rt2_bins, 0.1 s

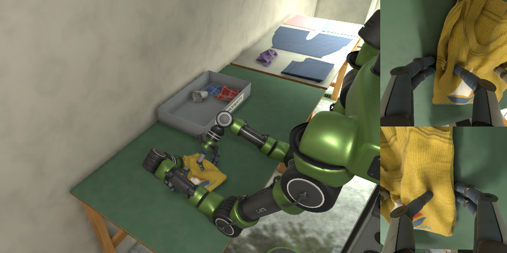R 559 -44 21, 4 14 -99, -23 -96 -14, 40, tips 0 -29 146, 12 28 147, -12 28 147. L 598 112 21, -3 -15 -99, -21 -97 16, 36, tips 0 27 146, 12 -26 147, -12 -26 147. Base. Camera 22 735 1004, 49 -61 -62, -80 -60 -4

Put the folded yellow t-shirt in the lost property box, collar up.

0 129 130 128 131 127 128 191 128 131 128 128 126 128 128 126 128 128 127 128 128 128 128 198 128 126 128 128 130 128 128 130 128 128 128 128
